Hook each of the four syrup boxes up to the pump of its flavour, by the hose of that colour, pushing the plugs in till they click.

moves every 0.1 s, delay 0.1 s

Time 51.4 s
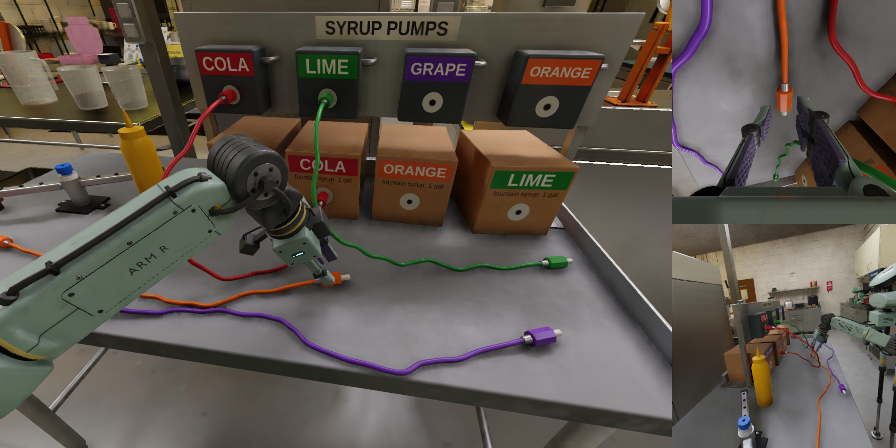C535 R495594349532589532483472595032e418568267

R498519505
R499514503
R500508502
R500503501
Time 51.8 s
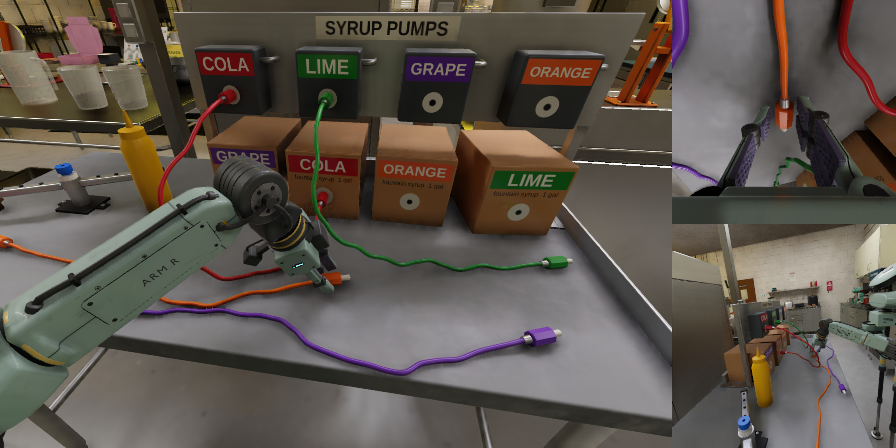C535 R495601351533589530483474595032e418573268

hold
R500500500500500500468
hold
hold
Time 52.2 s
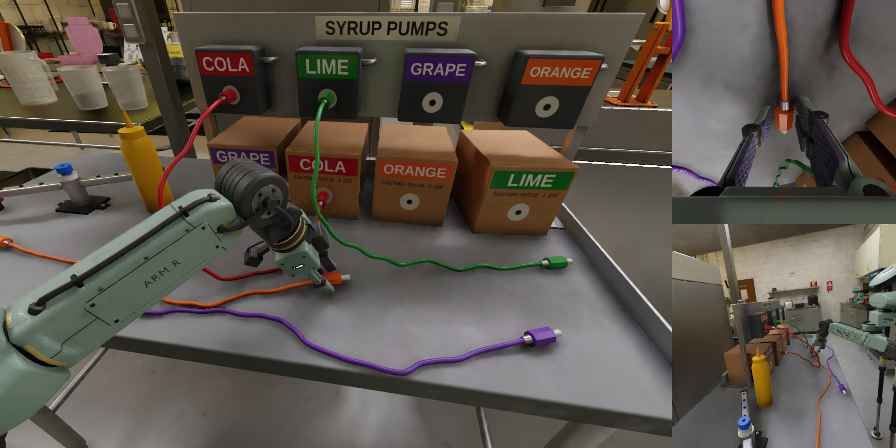C535 R495601351533589530483474595029e418573268

hold
hold
hold
hold
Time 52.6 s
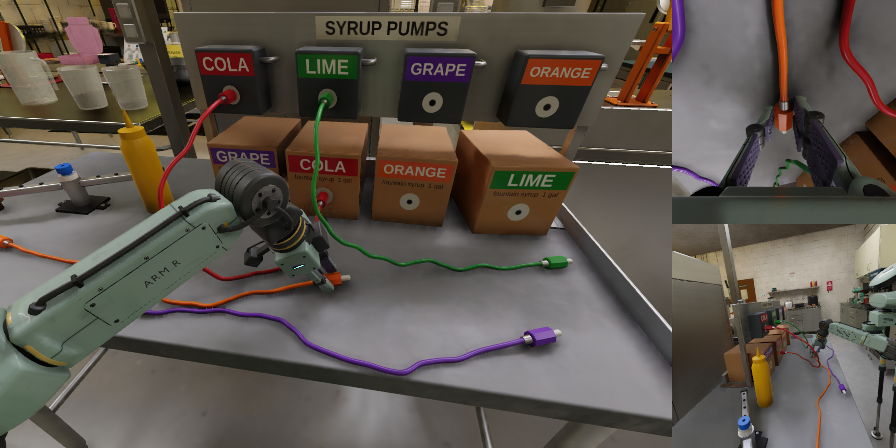C535 R495601351533589530483474595024e418573268

hold
R500494498
R500487496499499500500
R503479491499495500500e502481496
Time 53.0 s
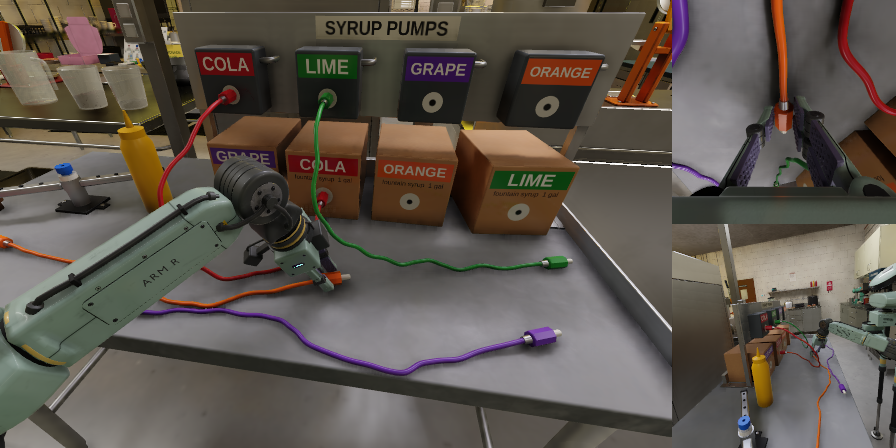C535 R495599351533590530482474595023e418572268

R507476486498491500500
R515480479497487499500
R523487478496484498500
R530492485496482498500e510467504
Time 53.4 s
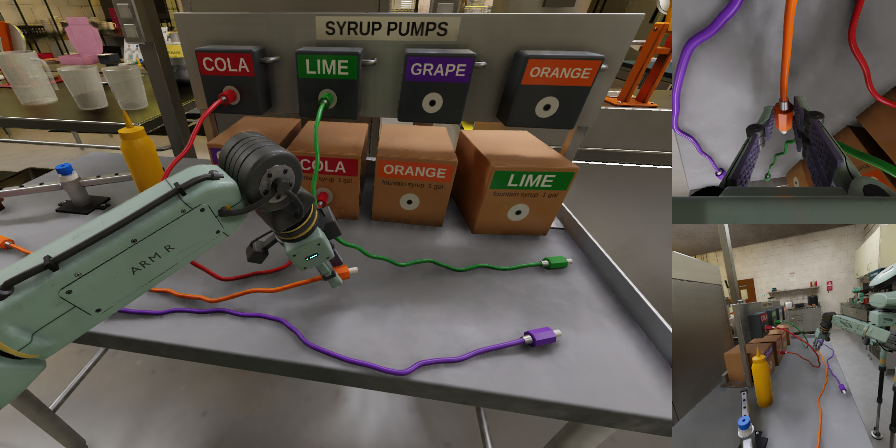C535 R500591344529590532468477592023e419564266

R535493495496482498500e516462515
R535492506497483498500e520468527
R533490515497483498500e521482539
R530490520497483497500e522495546
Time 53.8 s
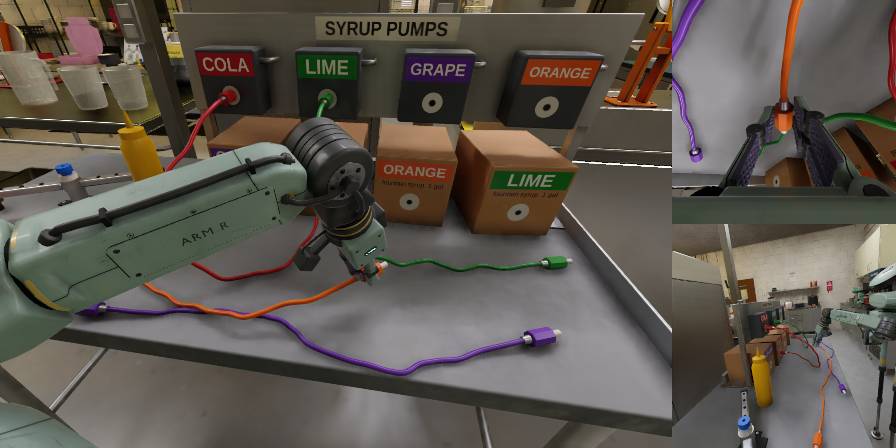C535 R514587343522591534444483581023e425550272

R529491523497482497500e523502548
R528493526498482497500e527505549
R526495528498482497500e527506544
R524497530498482497500e528505539
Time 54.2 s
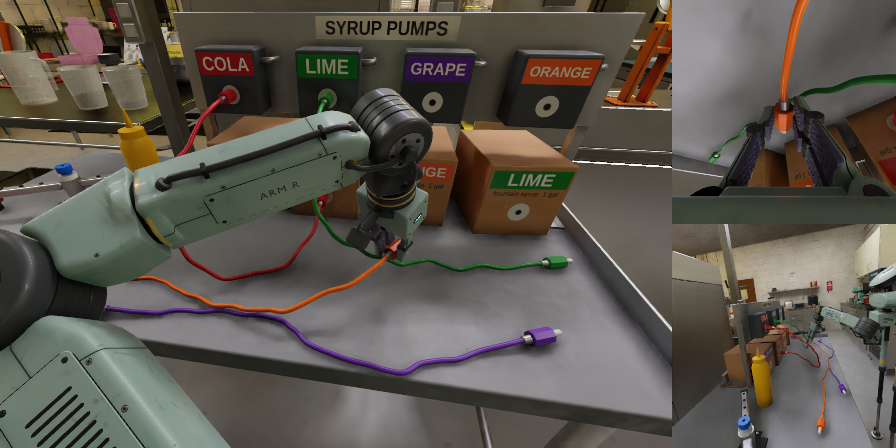C535 R527584354516592535424489564023e436549292

R521501531499482497500e527508535
R518505533499482497500
R515508535499482497500
R512509534499483496500
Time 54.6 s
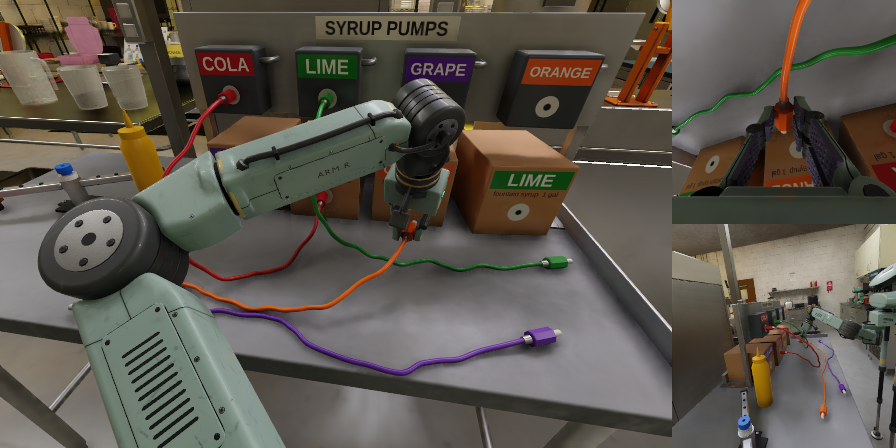C535 R535585367511593536410494542023e448551308

R510509532500484496500
R507507529500487497500
R504504524500490498500e513498508
R502502517500493499500
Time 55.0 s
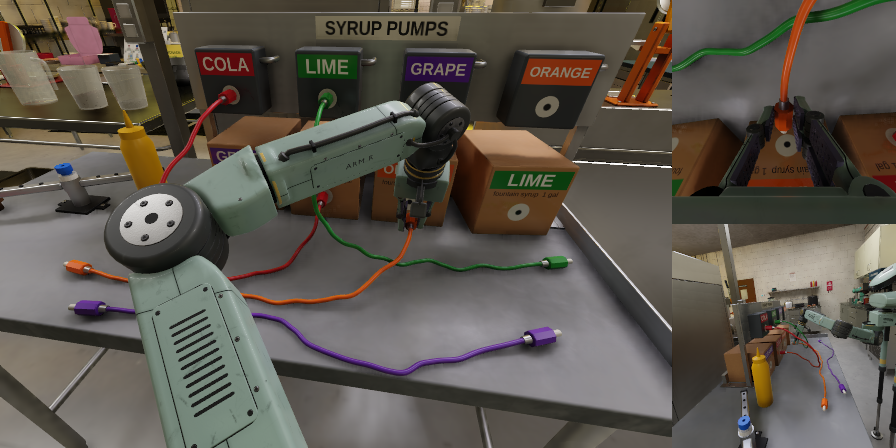C535 R539588381507593536402499522023e457552315

R501500511501497499500
hold
R500500502
hold
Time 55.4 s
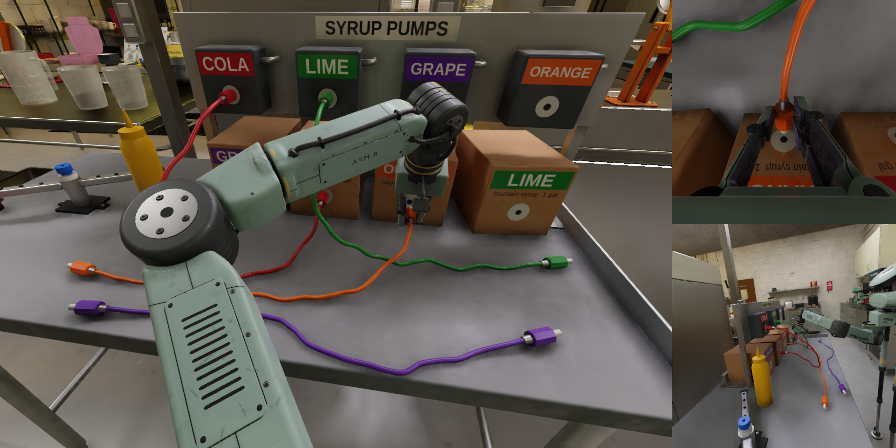C535 R540589385507593537402500518023e460551317

hold
hold
R501499507
R502499513500499501500
R502500514
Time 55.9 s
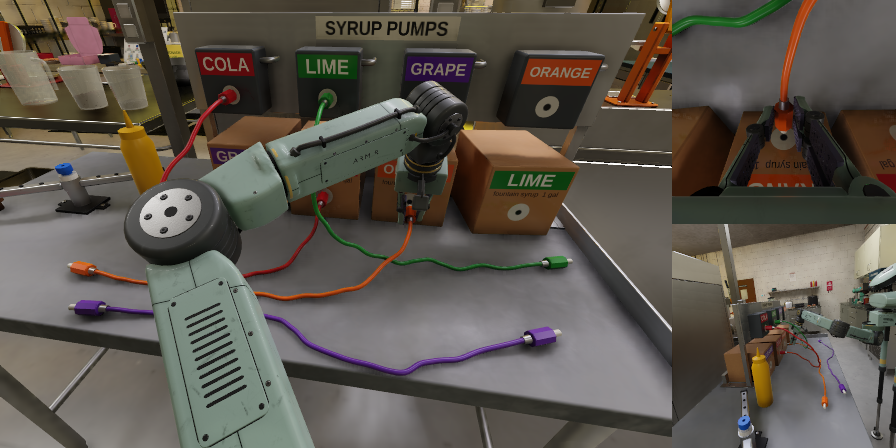C535 R540588388506593537402500517023e462552318

R502500512
R502500509
R502500507
R501500505
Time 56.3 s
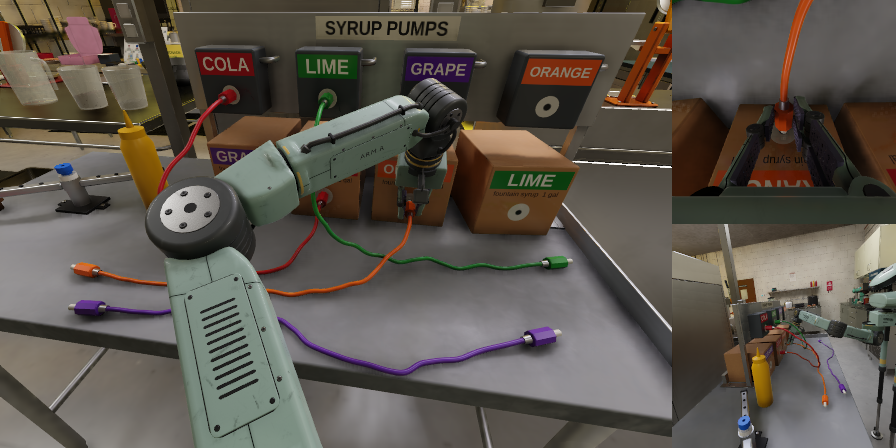C535 R541588392506593537401499517023e464552320

R500500504
hold
R500500502
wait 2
R501500506501500499500
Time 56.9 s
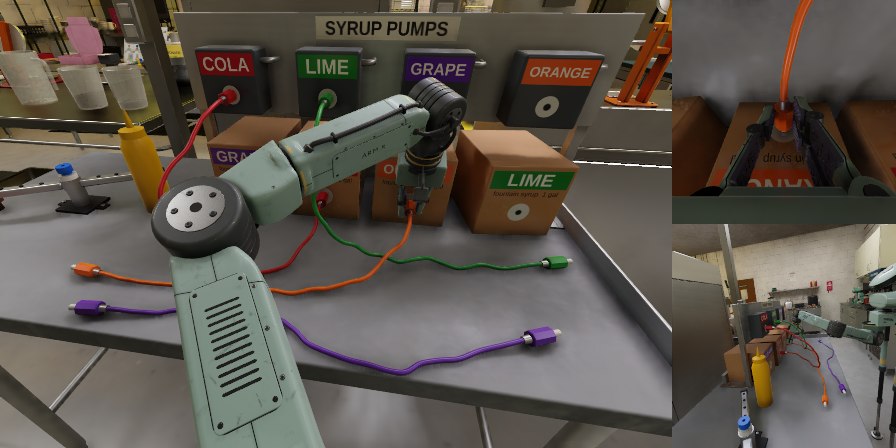C535 R541588393506593537401499517023e465552321

R501500510502500499500e503498501
R502500511503500499500
R502499511
R502499513503500499500
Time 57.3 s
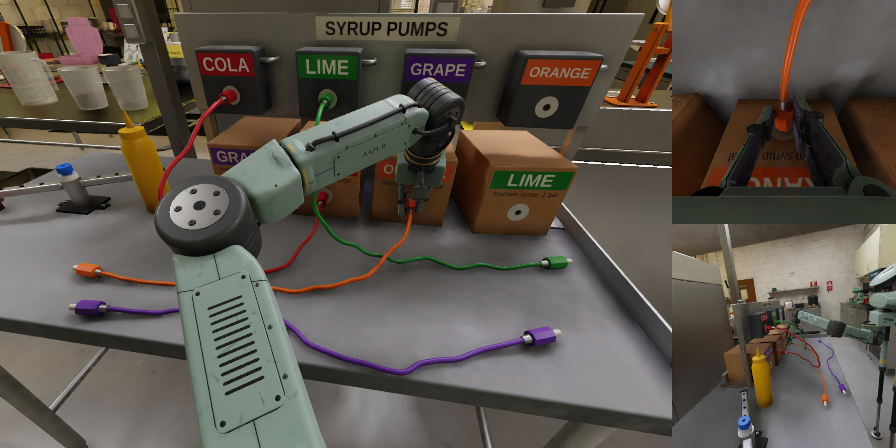C535 R542589395506593537401500517023e466552321

R502499512504500499500
R502499511
hold
hold
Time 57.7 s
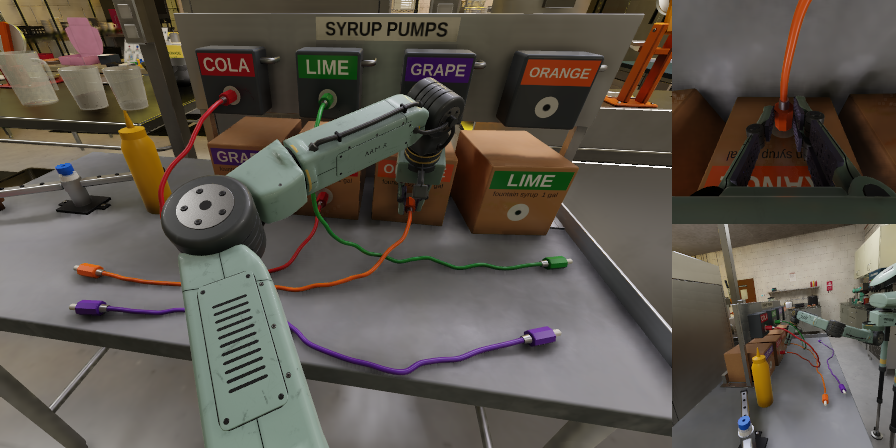C535 R542589397506592538401500517023e467553322

hold
R500499503501500500500
R499499499499500500500
R499499498
hold
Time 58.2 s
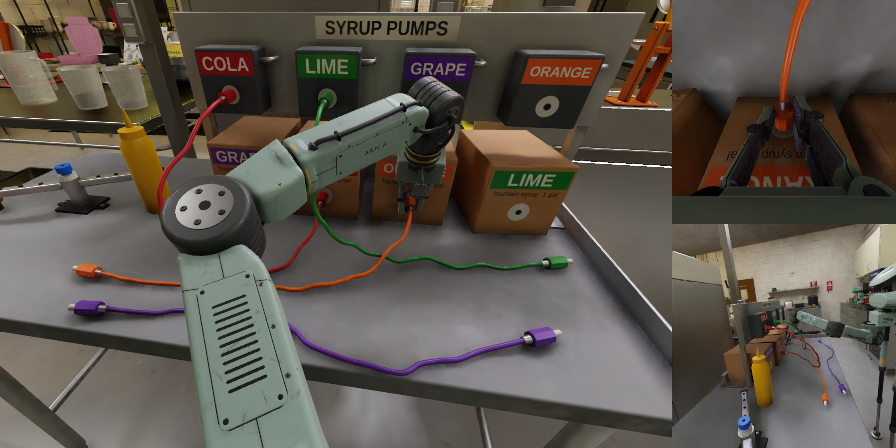C535 R542588396506592537402500517023e467552321

hold
R500500498499500500516
hold
hold
hold
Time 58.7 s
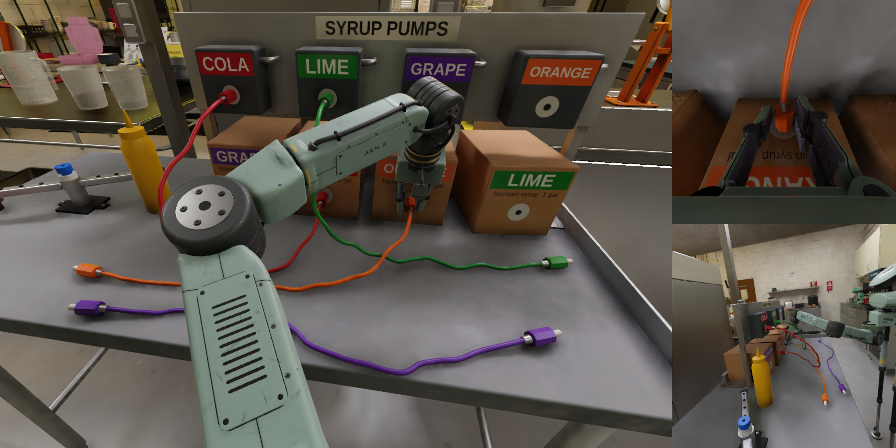C535 R542588396507593537402500517033e467553322

hold
hold
R500497499
R499491498
R501484494500502500500
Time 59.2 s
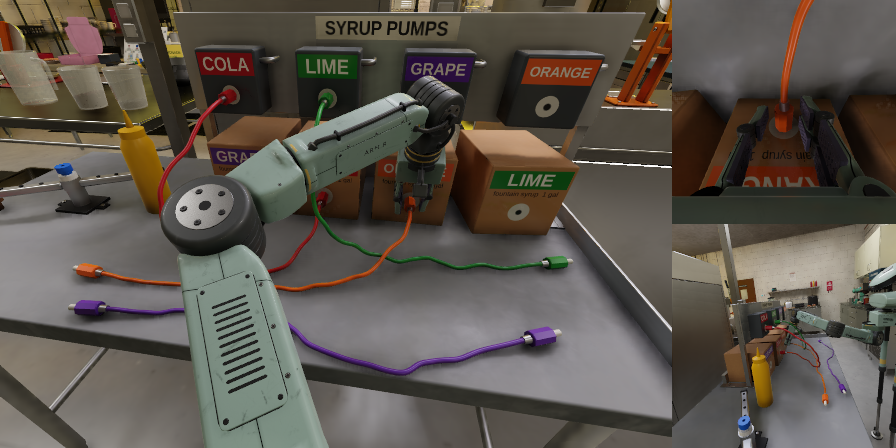C535 R542588396507593537402500517040e467552321

R507478489500506500500
R516480485500511500500e505502503
R525489484500515500500e508508507
R530498484500518500500
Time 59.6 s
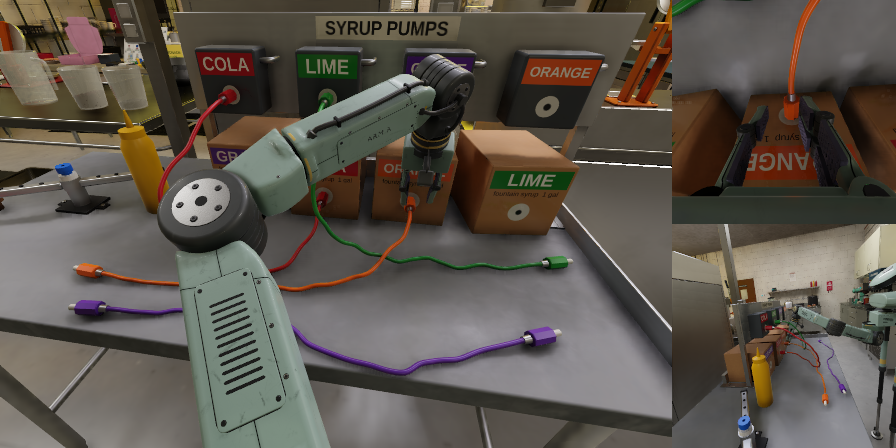C535 R547579390511593536404500529040e469552322

R533501484500519500500
R534503484500518500500
R534505484500518500500
R533505485500518500500e514505507
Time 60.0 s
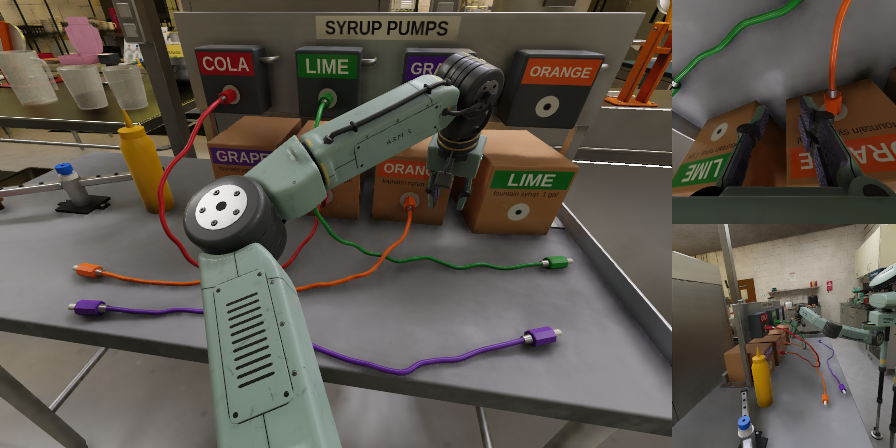C535 R561580384520593532416500554040e474555326

R533505485500518500500e515504507
R534506485500519500500e516505507
R533507486500519499500
R533507486500518499500
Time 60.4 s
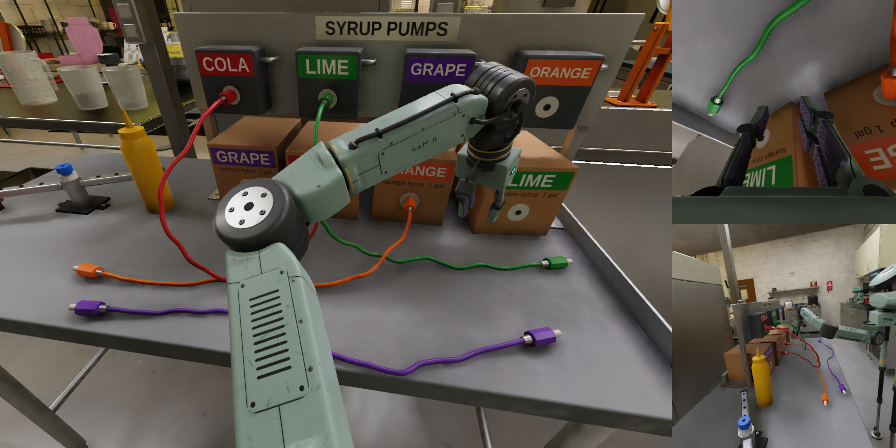C535 R575583377528593525434499575040e481558329

R534506486500518500500
R534506486500518500500
R534506486500518500500e525505506
R532506487500518499500e523504505
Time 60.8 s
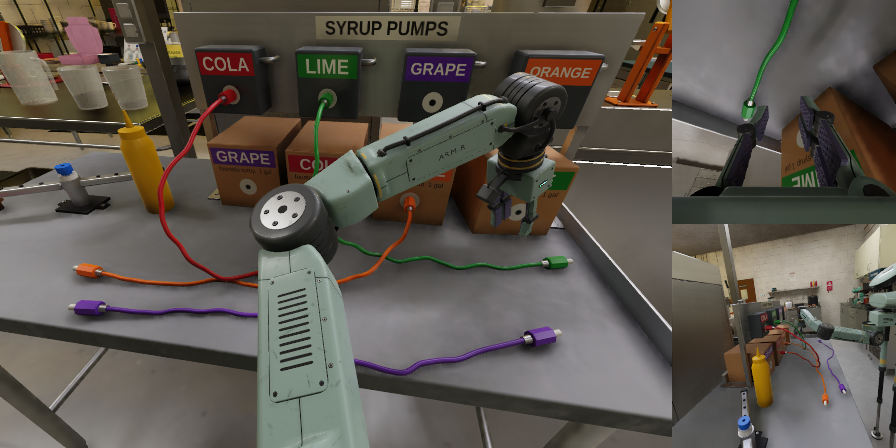C535 R588585372533593518454500589040e489561332

R532505487500518499500e524504504
R528505490500515500500
R523504492500512500500
R517503493500509500500
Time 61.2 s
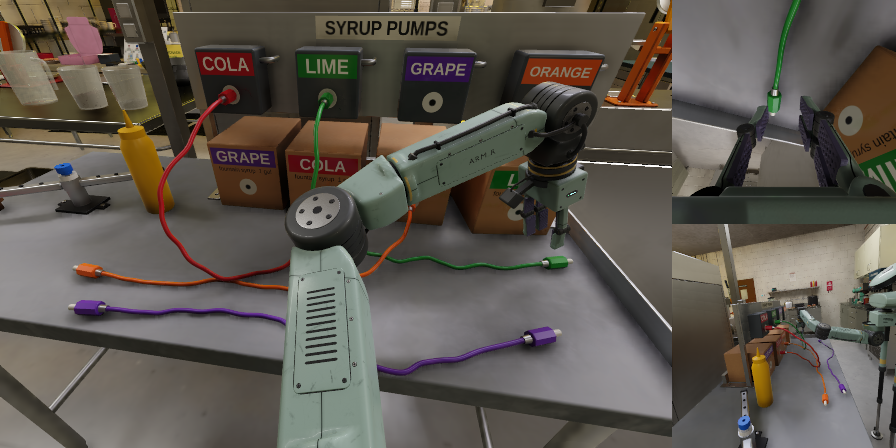C535 R603587366536593508480500598040e502563333

R510502496500505499500
R506501498500503499500
hold
hold
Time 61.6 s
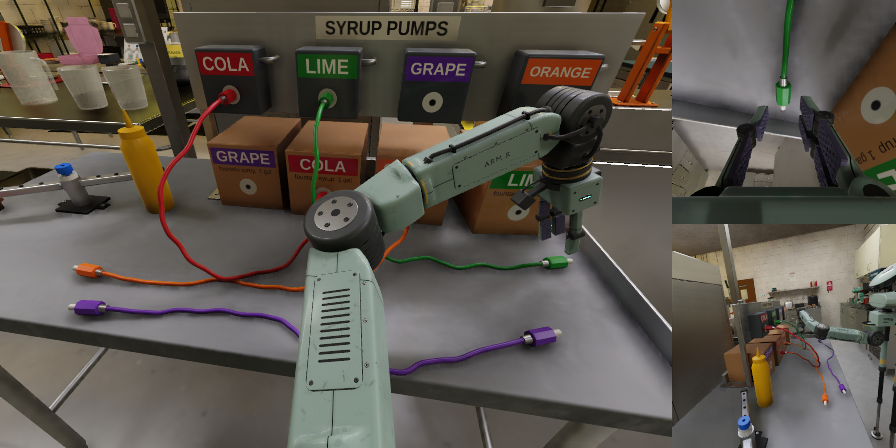C535 R607588365538593505487500599040e504564334

hold
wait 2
R500504500
R500509500
R500517500
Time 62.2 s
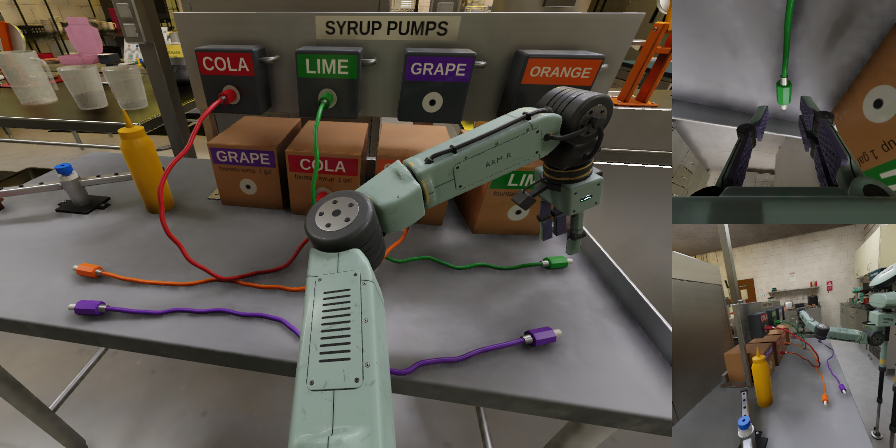C535 R607589364538592505487500599040e504564334

R500522500
R500523500e496509502
R500520500
R499514500
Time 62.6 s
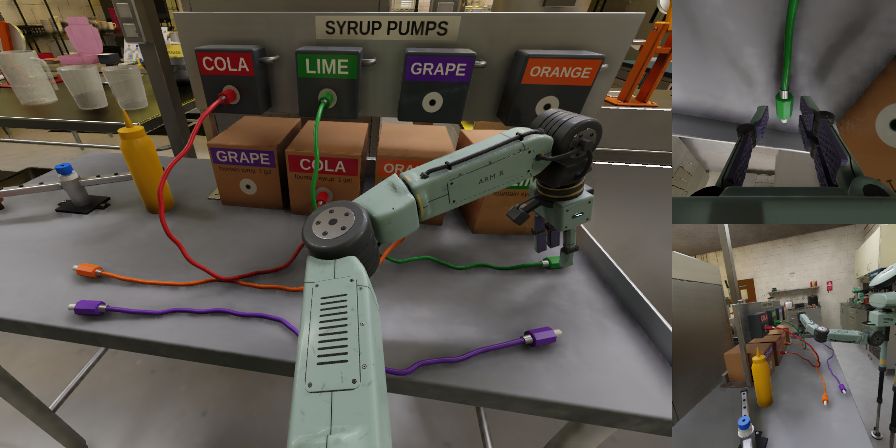C535 R607598364538593505487500599040e502570335

R500508500
hold
R500501500
R500500500500500501460
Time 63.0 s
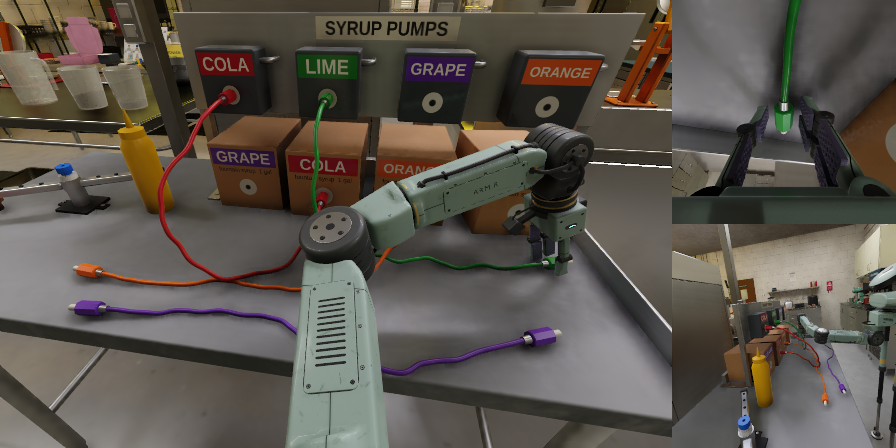C535 R607601364538592505487500599040e502571335

hold
R500500500500500500500
hold
hold
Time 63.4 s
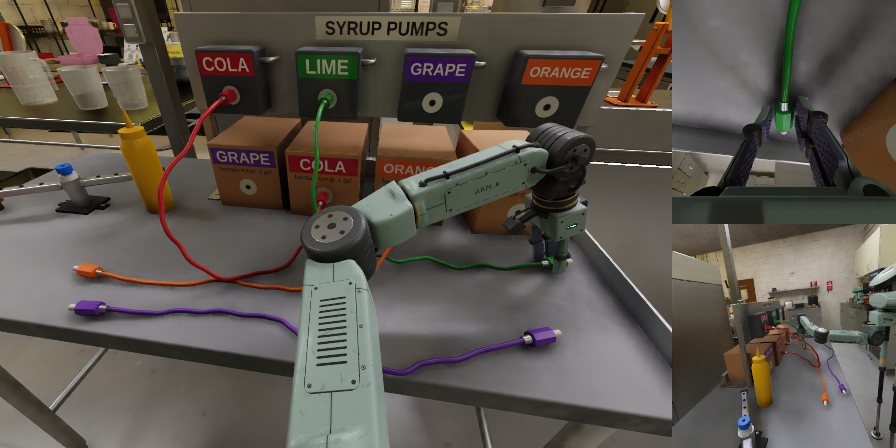C535 R607602364537593505487500599025e502571335

hold
hold
hold
hold
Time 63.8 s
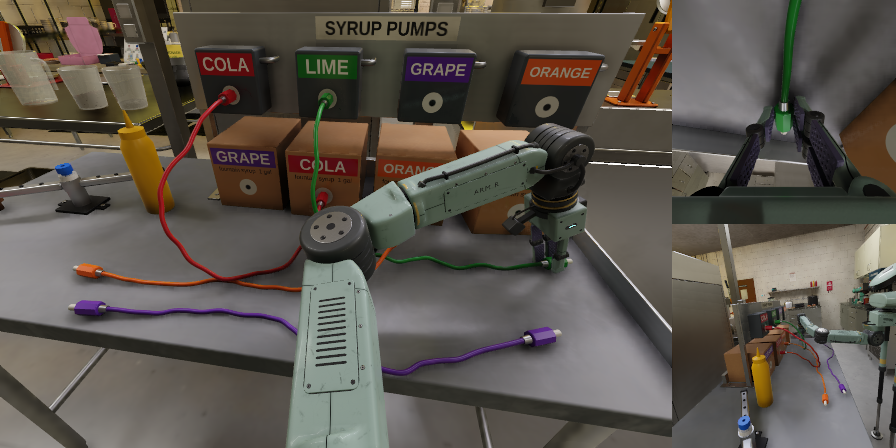C535 R607602365537593505487500599024e502571335

hold
R500494500
R500488500500499500500
R500484500500495500500
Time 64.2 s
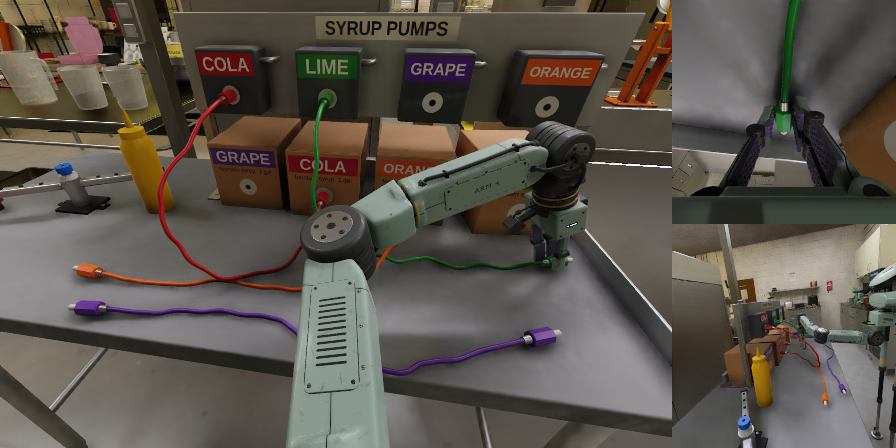C535 R607600364537593505487500599023e502571335

R500485500500490500500
R499489501500485500500
R498493501500483500500e496487497
R497495502500482500500
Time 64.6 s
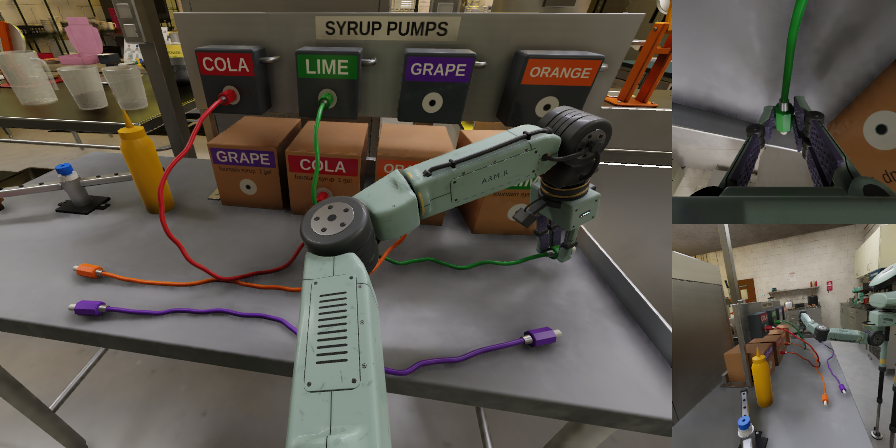C535 R607594365536593511470500596023e502566334

R497495502500482500500
R497496501500482500500
R497496502500482500500
R497496502500482500500
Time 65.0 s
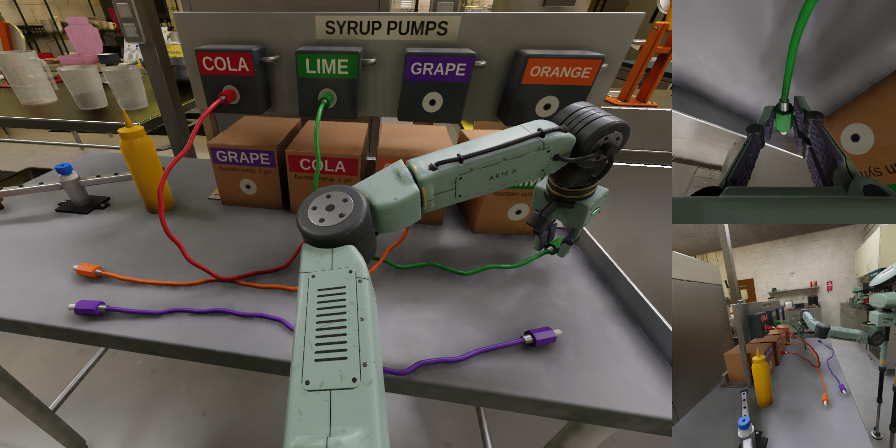C535 R605592365532593520446500584023e501562333

R497496502500482500500e503487497
R496496502500482501500
R495496503500482501500
R496497503500482500500
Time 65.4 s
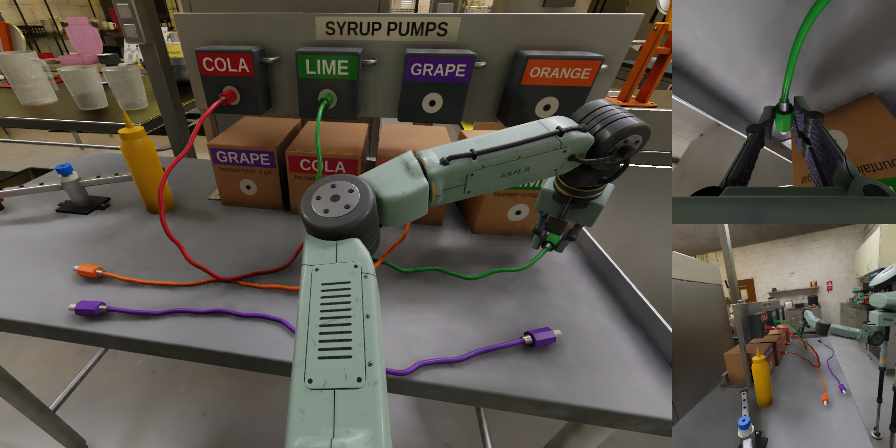C535 R603591367524593529423500564023e503556332

R496497504500482500500
R496498504500482500500
R496498504500481500500e507490496
R496498503500482500500e508489496
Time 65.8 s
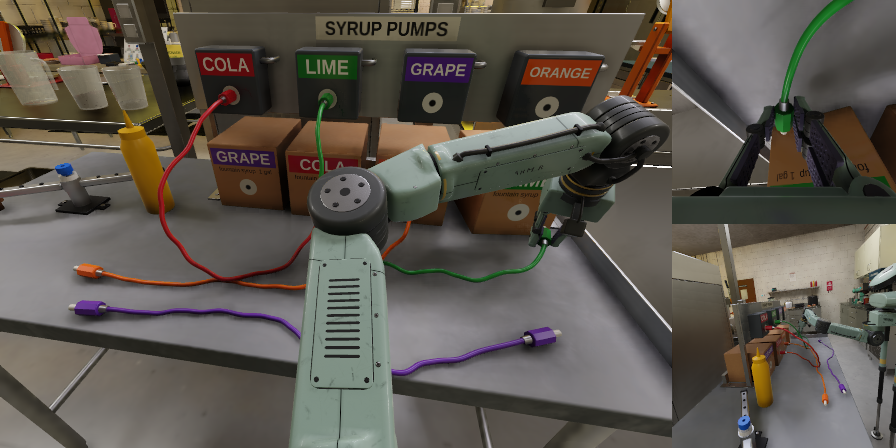C535 R602590368516593534410500543023e505554331

R497497503500482500500
R497498504500483500500
R498499505500484501500
R498499505500486500500
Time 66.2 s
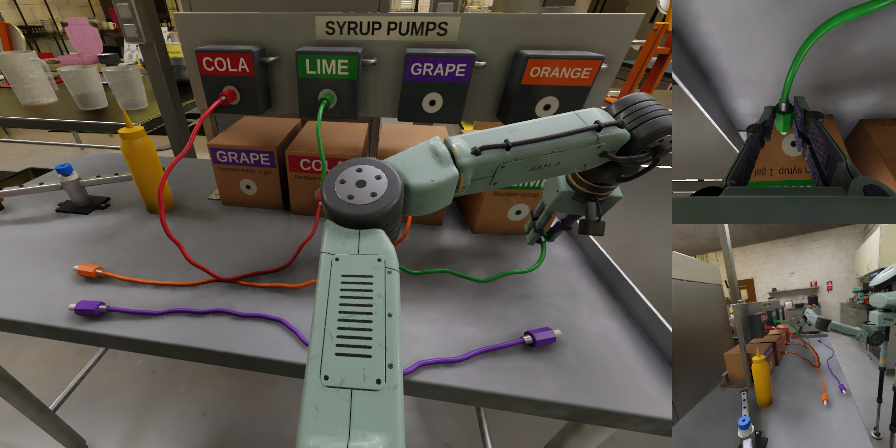C535 R601589370507593537402500519023e509551330

R499499504500489500500
R500500506500493500500
R500500507500497500500
R500500505
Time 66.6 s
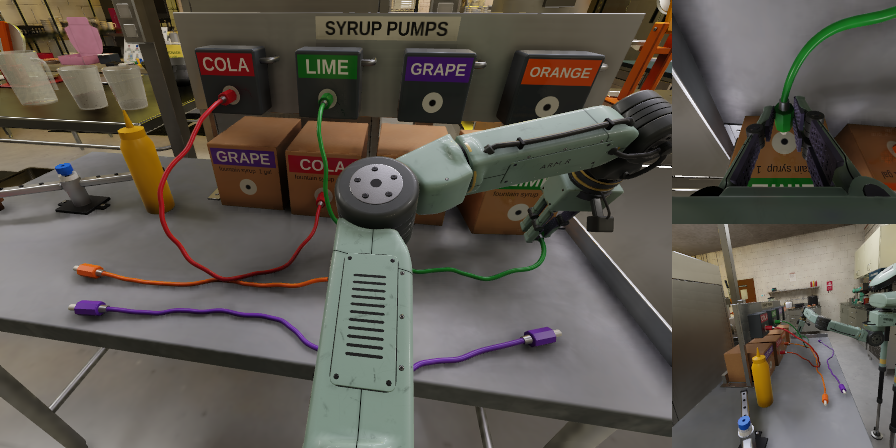C535 R600589372502593537400500505023e513550329

hold
hold
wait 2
R501500507500499500500
R501500513e507499499
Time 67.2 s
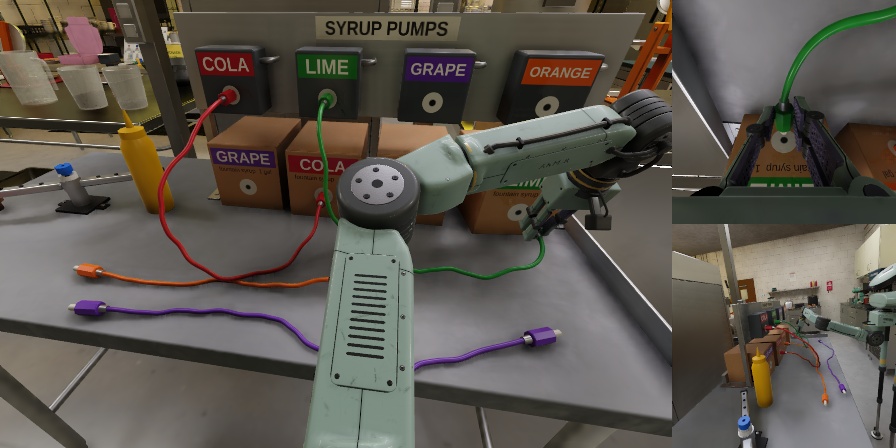C535 R600589373502593537400500504023e513550329

R501500514500499500500e507499499
R500499512500499500500e505501500
R500499509e504501500
R500500507e503500500
